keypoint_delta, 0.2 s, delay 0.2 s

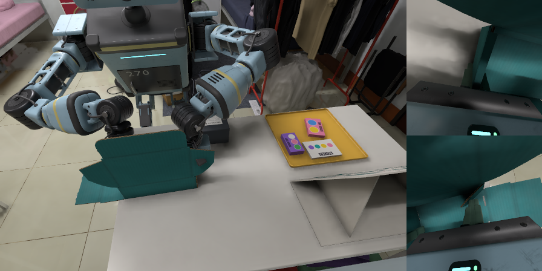R -231 528 337, 5 90 -43, -99 -1 -13, 0. L -49 569 408, 0 100 0, -99 0 -14, 9. Base. Camera 586, -2 72 69, 100 3 0

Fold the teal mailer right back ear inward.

R463463501527502517518508516 L499502500509500502491500500 B500500500
